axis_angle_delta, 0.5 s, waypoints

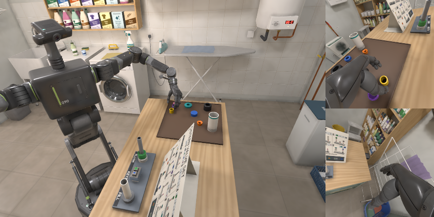R 542 -268 1320, 0 0 -100, 100 0 0, 96, tips 15 -12 123, 21 106 124, 4 106 125, -13 107 122, -28 104 102. L 207 577 929, 0 -37 -93, -100 1 0, 63, tips 15 -7 125, 23 -86 125, 6 -85 125, -10 -40 66, -21 -39 60. Base. Camera 1071 -82 1654, -68 46 -57, 59 80 -6

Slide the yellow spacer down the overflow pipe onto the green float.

right position: 0.1 0.0 0.0; rotation: 0.18 0.97 0.17 0.1
left position: -0.1 0.1 -3.3; gripper: 4.7; thumb: 0.0 -0.8 -0.1; index: 0.0 0.9 0.0; middle: 0.0 0.9 0.0; ring: 0.0 -0.1 -0.1; little: 0.0 0.0 0.0
base: 0.0 0.0 0.0
